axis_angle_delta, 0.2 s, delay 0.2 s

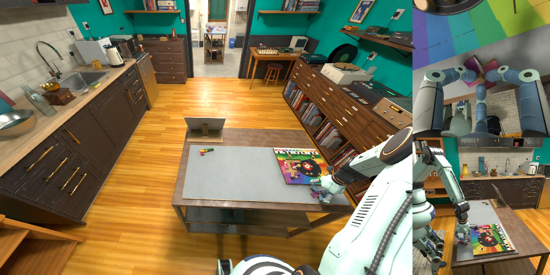R 365 -380 829, 0 0 -100, -76 -65 0, 19, tips 0 -16 133, 15 9 133, -15 9 132. Base. Camera 50 212 1563, 70 2 -72, 3 -100 0

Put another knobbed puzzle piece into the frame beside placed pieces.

position: 0.0 -0.1 -0.6; rotation: -0.62 -0.75 0.23 0.1; gripper: 0.7; thumb: 0.0 0.6 0.0; index: -0.6 -0.3 0.0; middle: 0.6 -0.3 0.0
base: 0.0 0.0 0.0
